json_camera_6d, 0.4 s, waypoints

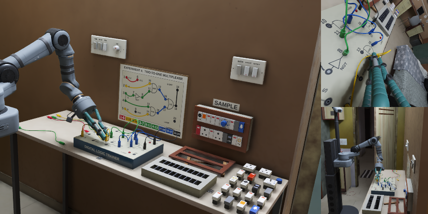R -257 131 1588, 60 77 -23, 56 -61 -56, 13. Base. Camera 682, 7 -96 -28
{"arm": {"position": [-0.257, 0.131, 1.588], "rotation": [0.569, -0.211, 0.795, 0.563, -0.605, -0.563], "gripper": 0.013}, "base": [0.000, 0.000, 0.000]}

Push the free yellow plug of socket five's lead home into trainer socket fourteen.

{"arm": {"position": [-0.257, 0.142, 1.592], "rotation": [0.571, -0.213, 0.793, 0.558, -0.608, -0.565], "gripper": 0.000}, "base": [0.000, 0.000, 0.000]}
